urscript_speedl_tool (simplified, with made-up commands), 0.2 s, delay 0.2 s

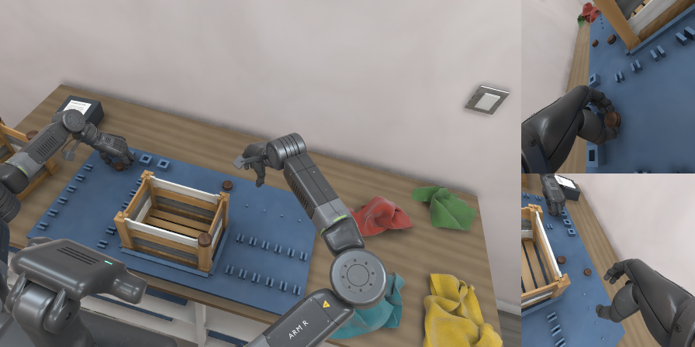R 69 758 620, 0 100 -1, -37 1 93, 51, tips 15 14 124, 24 80 125, 7 80 125, -10 40 66, -21 39 59. L -372 966 788, 0 99 14, -100 0 0, 31, tips 15 -22 125, 24 -67 126, 6 -68 125, -10 -40 66, -22 -39 59. Base. Camera 1003, 9 77 63, 99 -11 0

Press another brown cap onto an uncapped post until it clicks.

right: speedl(in_tool([0.048, 0.226, 0.114, -0.05, 0.00, 0.16]), a=5)
right: rq_move(119)
right: set_thumb([0.000, 0.000, 0.000])
right: set_index([0.000, 0.000, 0.000])
right: set_middle([0.000, 0.000, 0.000])
right: set_ring([0.000, 0.000, 0.000])
right: set_little([0.000, 0.000, 0.000])
left: speedl(in_tool([-0.004, 0.002, -0.022, 0.00, 0.00, 0.00]), a=5)
left: rq_move(218)
left: set_thumb([0.000, 0.000, 0.000])
left: set_index([-0.002, 0.009, -0.002])
left: set_middle([0.002, 0.005, 0.000])
left: set_ring([0.000, -0.003, -0.008])
left: set_little([0.001, 0.004, -0.007])
set_base([0.000, 0.000, 0.00])
